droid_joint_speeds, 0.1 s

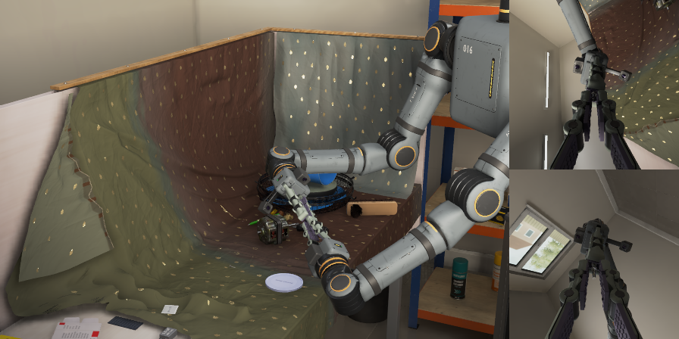R joints 15 8 79 83 -88 -127, 519 -48 278, 7 97 -25, -76 -11 -64, 13. L joints 34 0 29 101 -99 127, 522 -8 269, -6 -97 25, 43 -25 -87, 6. Torso joints 851. Camera 1111 1415 906, -29 -90 -31, -95 31 -1

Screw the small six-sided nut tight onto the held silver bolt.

[0.01, 0.00, -0.08, 0.06, 0.00, -1.81, 1.00, 0.02, 0.00, -0.07, 0.02, -0.01, 1.70, 1.00, 0.000]
